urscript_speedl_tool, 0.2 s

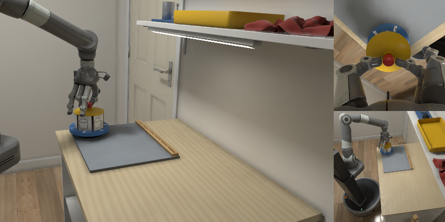R -330 395 1309, 0 100 0, -30 0 -95, 31, tips 0 -30 158, 30 95 177, 0 24 160, -30 94 176. Base. Camera 541, 2 29 96, 100 -5 0

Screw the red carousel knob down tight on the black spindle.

speedl(in_tool([0.006, -0.004, -0.003, -0.02, 0.02, -2.11]), a=5)
rq_move(197)
set_thumb([0.000, 0.007, -0.001])
set_index([0.000, 0.076, -0.040])
set_middle([0.000, 0.000, 0.000])
set_ring([0.000, 0.091, -0.051])
set_base([0.000, 0.000, 0.00])
